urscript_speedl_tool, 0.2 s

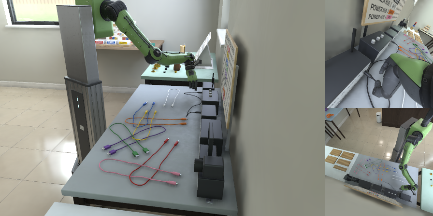R 224 601 1661, 15 99 8, 2 8 -100, 11, tips 18 28 107, 17 66 107, 6 43 74, -10 41 66. Base. Camera 663, 0 41 91, 100 0 0

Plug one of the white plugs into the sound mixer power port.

speedl(in_tool([-0.101, -0.049, -0.030, -0.01, -0.68, -1.04]), a=5)
rq_move(224)
set_thumb([0.000, 0.000, 0.000])
set_index([0.000, 0.000, 0.000])
set_middle([0.000, 0.000, 0.000])
set_ring([0.000, 0.000, 0.000])
set_base([0.000, 0.000, 0.00])
